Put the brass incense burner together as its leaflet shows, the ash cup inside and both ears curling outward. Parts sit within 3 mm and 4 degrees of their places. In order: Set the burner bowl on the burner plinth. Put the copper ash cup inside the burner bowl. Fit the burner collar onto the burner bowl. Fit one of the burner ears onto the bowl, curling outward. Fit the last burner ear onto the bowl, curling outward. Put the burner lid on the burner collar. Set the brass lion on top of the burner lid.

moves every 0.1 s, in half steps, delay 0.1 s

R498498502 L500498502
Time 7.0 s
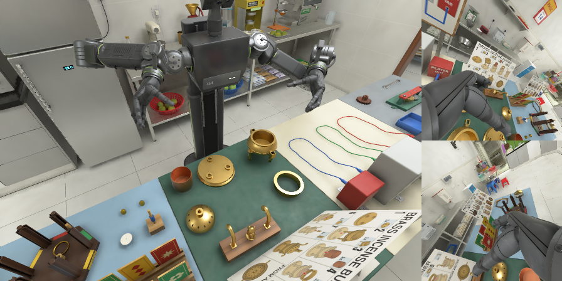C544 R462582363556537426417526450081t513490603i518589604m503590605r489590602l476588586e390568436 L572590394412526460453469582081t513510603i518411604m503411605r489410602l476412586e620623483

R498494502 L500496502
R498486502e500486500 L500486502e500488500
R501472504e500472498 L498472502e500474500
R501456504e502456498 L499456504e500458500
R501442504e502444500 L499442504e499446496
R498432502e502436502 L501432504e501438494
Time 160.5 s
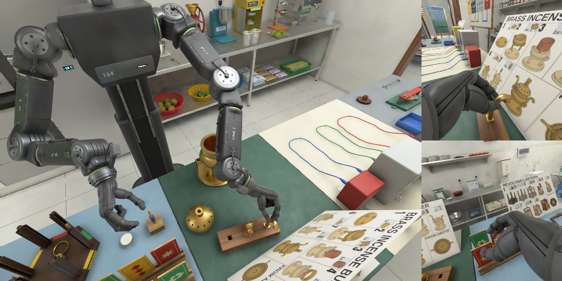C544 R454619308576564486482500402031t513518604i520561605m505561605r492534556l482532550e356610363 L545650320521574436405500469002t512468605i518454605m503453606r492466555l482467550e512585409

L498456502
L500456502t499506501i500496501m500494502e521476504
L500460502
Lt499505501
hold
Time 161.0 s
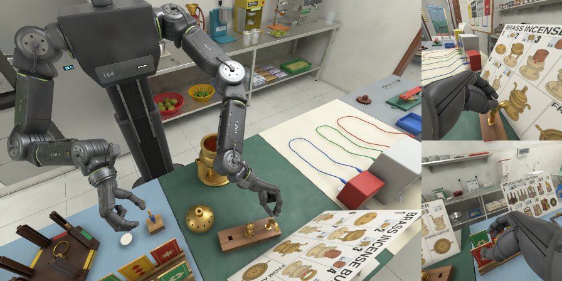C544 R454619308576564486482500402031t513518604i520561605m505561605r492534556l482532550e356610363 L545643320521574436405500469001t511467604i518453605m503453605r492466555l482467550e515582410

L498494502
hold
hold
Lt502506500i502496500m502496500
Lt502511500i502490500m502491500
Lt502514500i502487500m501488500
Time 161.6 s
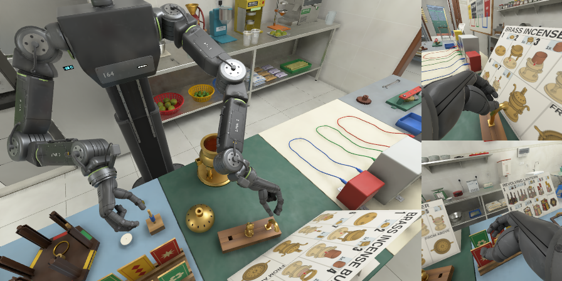C544 R454619308576564486482500402031t513518604i520561605m505561605r492534556l482532550e356610363 L545642320521574436405500469008t512470604i519450605m504450605r492466555l482467550e516581410

hold
Lm500495500
L498500502
L498510502500502500500
L498522500500504500500
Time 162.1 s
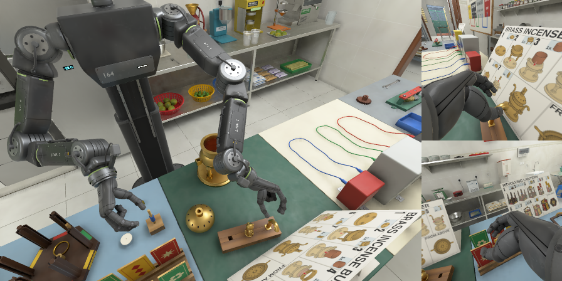C544 R454619308576564486482500402031t513518604i520561605m505561605r492534556l482532550e356610363 L545642320521574436405500469031t513482604i520439605m505439605r492466555l482467550e516581410

L498532498500506500500
L498536498
L499532496500504500500
L500526498
L499522496
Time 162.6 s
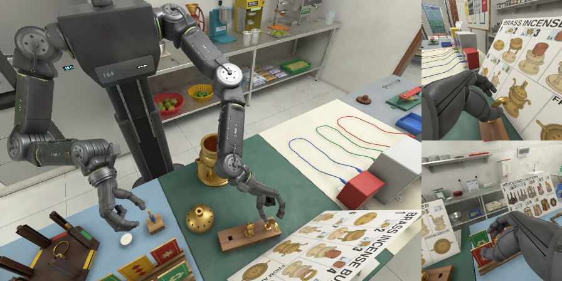C544 R454619308576564486482500402031t513518604i520561605m505561605r492534556l482532550e356610363 L545649319519574436404500472031t513483604i520439605m505439605r492466555l482467550e513584409

L501518496
L502512498
hold
hold
hold
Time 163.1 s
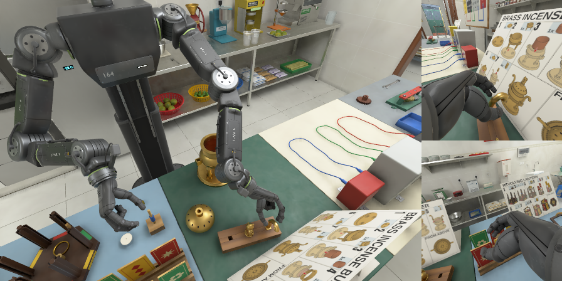C544 R454619308576564486482500402031t513518604i520561605m505561605r492534556l482532550e356610363 L545652318518575436404500472031t513483604i520439605m505439605r492466555l482467550e510586407

hold
L500500500498500500500
L502500498
hold
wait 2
L498498502
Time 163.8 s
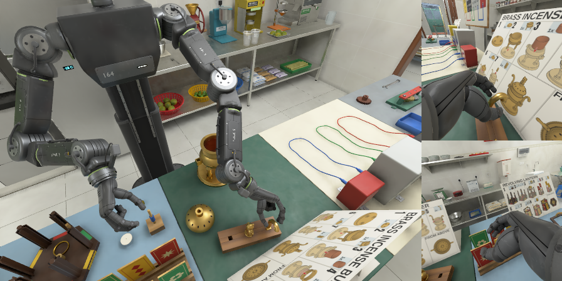C544 R454619308576564486482500402031t513518604i520561605m505561605r492534556l482532550e356610363 L545652318518574435404500472031t513483604i520439605m505439605r492466555l482467550e509586407

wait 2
Lt500494500i497506500m498506500
Lt501486501i498508501m498510501
Li499508501m499510501
Li500509500m500508500
Lm500505499
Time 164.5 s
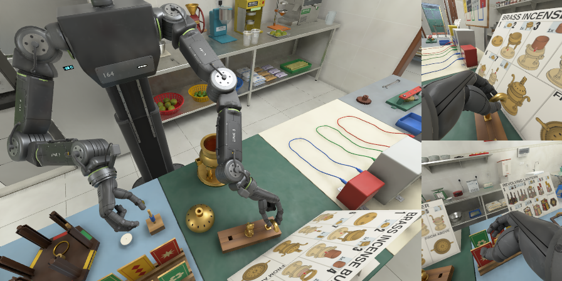C544 R454619308576564486482500402031t513518604i520561605m505561605r492534556l482532550e356610363 L545652318518574435404500472012t514471605i518447606m503448607r492466555l482467550e509586406

Lt500495498m500507497
Lt500491497i499505498
Lt500488496
Lt500486495
Lt501484494
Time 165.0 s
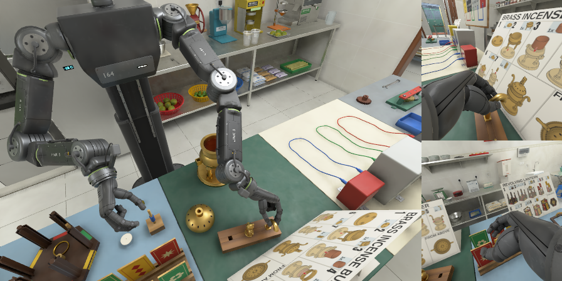C544 R454619308576564486482500402031t513518604i520561605m505561605r492534556l482532550e356610363 L545652318518574435404500472008t513470605i518450606m503450606r492466555l482467550e509586406

Lt501482493
hold
hold
L498488502
L498480502
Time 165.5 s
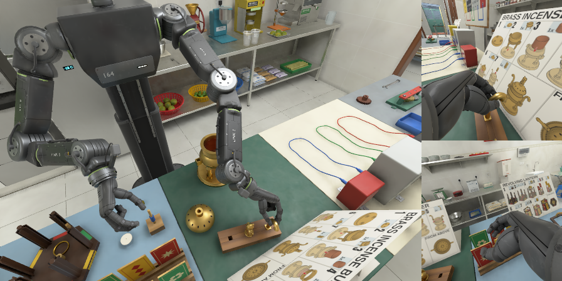C544 R454619308576564486482500402031t513518604i520561605m505561605r492534556l482532550e356610363 L545652318518574435404500472007t512468604i518449606m503448606r492466555l482467550e508586406

L499472504
L499470504
L499466504
L500464502
L498462502
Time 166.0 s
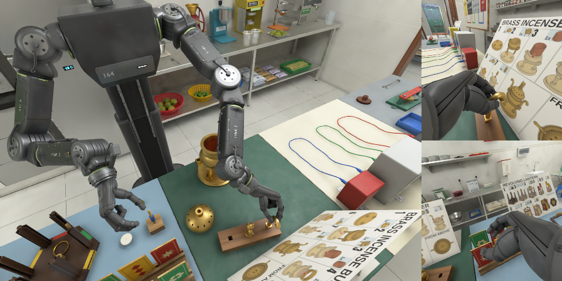C544 R454619308576564486482500402031t513518604i520561605m505561605r492534556l482532550e356610363 L545647318518574435404500472007t512467604i518449606m503448606r492466555l482467550e512584408

L498464502e517478502
L498472502t498512504m500502499
Lt497521506
Lt497527505
Lt499521502m500502499
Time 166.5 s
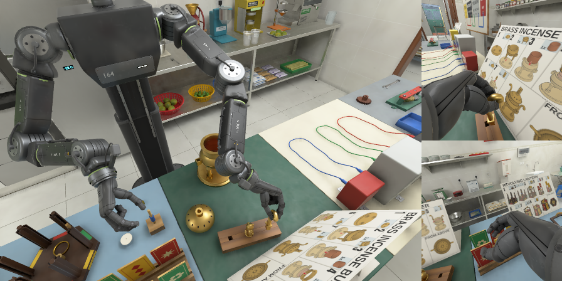C544 R454619308576564486482500402031t513518604i520561605m505561605r492534556l482532550e356610363 L545642318518574435404500472009t509475606i517454605m503453605r492466555l482467550e515581409

Lt501503500
Lt502488499
Lt502483498
Lt501486498
hold
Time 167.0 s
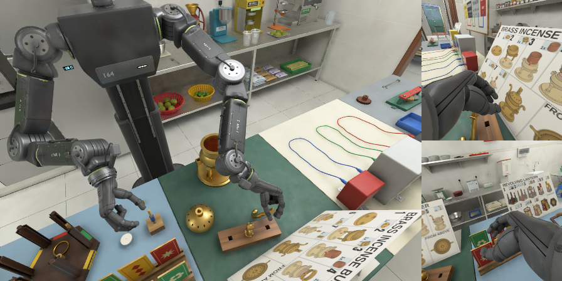C544 R454619308576564486482500402031t513518604i520561605m505561605r492534556l482532550e356610363 L545642318518574435404500472004t511472605i517454604m503455604r492466555l482467550e515581409

Lt500496499
hold
hold
hold
hold
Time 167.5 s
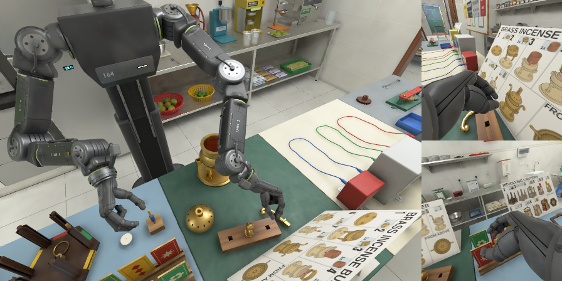C544 R454619308576564486482500402031t513518604i520561605m505561605r492534556l482532550e356610363 L545642318518574435404500472000t511468604i517454604m503455604r492466555l482467550e515581409

hold
hold
Le494510501
Le489524506
Le486538509
Le481546514
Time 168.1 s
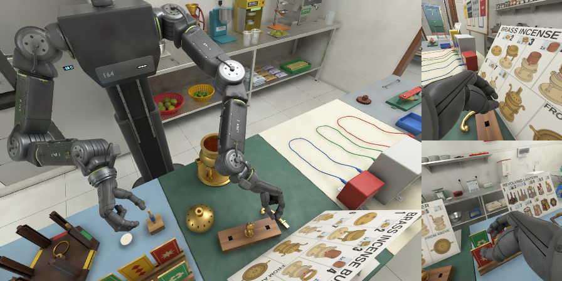C544 R454619308576564486482500402031t513518604i520561605m505561605r492534556l482532550e356610363 L545642318518574435404500473000t511468604i517454604m503455604r492466555l482467550e515583410

Le476550513
Le472550512
L501500504500502498500t502506500i503494501m502493502e474544510
L505500503501506496500t502511500i503488501m502487502e483528508
L509498502504512491500t501512500i502488501m502487501
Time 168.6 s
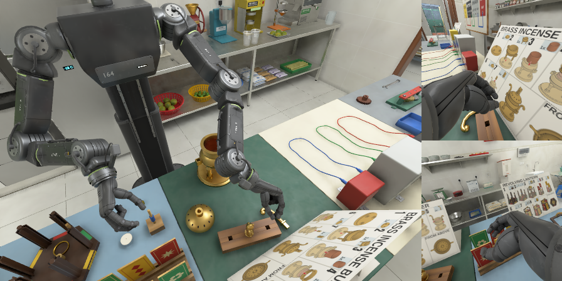C544 R454619308576564486482500402031t513518604i520561605m505561605r492534556l482532550e356610363 L545642318518574436404500473006t512470605i519451605m504451605r492466555l482467550e511592413

L516498500507518484500t500508500
L522498499512526479500m500497500
L528498498513532475500
L531498499515534474500
L533498499516536472500
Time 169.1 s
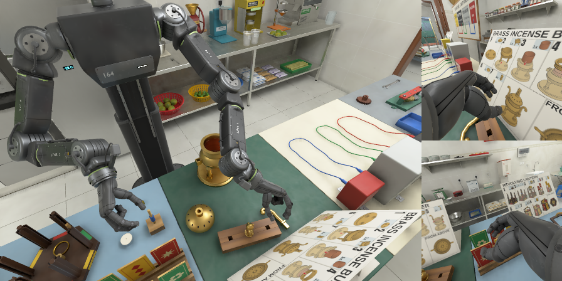C544 R454619308576564486482500402031t513518604i520561605m505561605r492534556l482532550e356610363 L549642317517576438401512488026t512480605i520441606m505441605r492466555l482467550e513592415

L531498501516536472500
L529498502516538472500
L528498504516538472500
L526498505516538472500
L524498505516538472500
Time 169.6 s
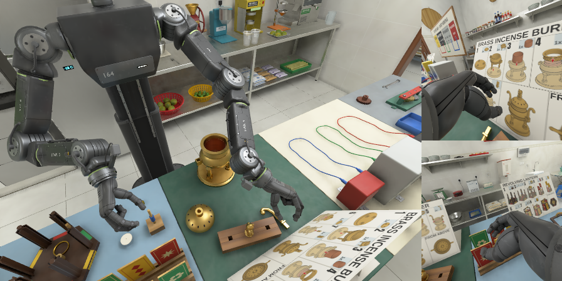C544 R454619308576564486482500402031t513518604i520561605m505561605r492534556l482532550e356610363 L554642317517580442405529512027t512480605i520441606m505441605r492466555l482467550e515590417

L524498505516538472500
L520498506516538472500
L520498508516538472500
L516498509518538471500
L515498511518538471500
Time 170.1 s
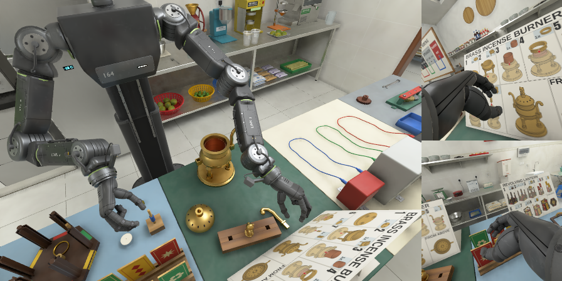C544 R454619308576564486482500402031t513518604i520561605m505561605r492534556l482532550e356610363 L559643318519583447421545542027t512480605i520441606m505441605r492466555l482467550e520588420

L513498512516538472500e518482508
L511498512516538472500e516486509
L511498514516538472500e512490510
L509500514516538472500e509494512
L505498515516538472500
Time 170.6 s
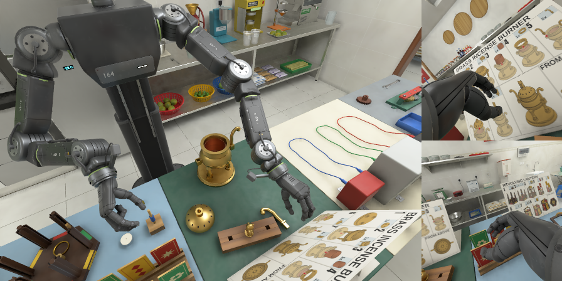C544 R454619308576564486482500402031t513518604i520561605m505561605r492534556l482532550e356610363 L562643319522585452444552565027t512480605i520441606m505441605r492466555l482467550e523585422

L504498518516538472500
L501498516516538472500
L500498516516538472500
L498498519518536471500
L496498519518536471500
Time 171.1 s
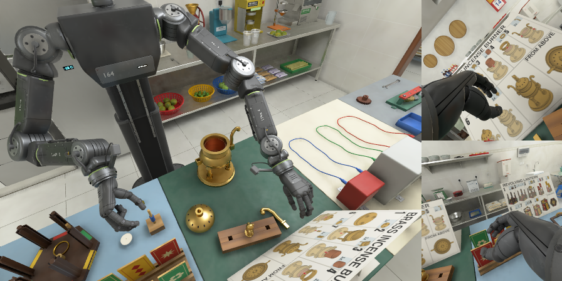C544 R454619308576564486482500402031t513518604i520561605m505561605r492534556l482532550e356610363 L563643322526585455471552580027t512480605i520441606m505441605r492466555l482467550e525585425

L494498520518538471500
L492498520517538474500
L488498521517538474500
L486498521516538472500
L484498522516538472500
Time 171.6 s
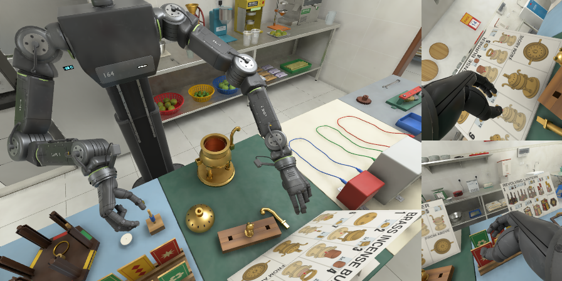C544 R454619308576564486482500402031t513518604i520561605m505561605r492534556l482532550e356610363 L563643325532585458502544590027t512480605i520441606m505441605r492466555l482467550e527584428

L482500522516538472500
L483500524516538472500
L481498525516538472500
L479498525518538471500
L477498526519538473500
